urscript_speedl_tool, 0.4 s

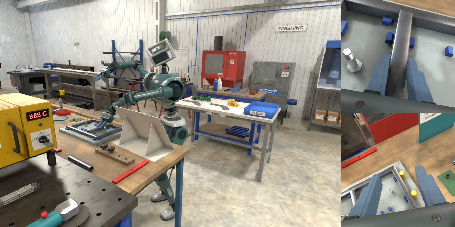R -626 223 1759, -69 52 -51, -60 0 80, 49. L -540 561 1514, -44 61 -65, -83 1 56, 24. Base. Camera 619, 1 28 96, 100 -2 0

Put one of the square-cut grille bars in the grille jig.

speedl(in_tool([0.000, 0.000, 0.000, 0.00, 0.00, 0.00]), a=5) # right
rq_move(142) # right
speedl(in_tool([-0.019, -0.001, 0.014, 0.00, 0.00, 0.00]), a=5) # left
rq_move(253) # left
set_base([0.000, 0.000, 0.000])
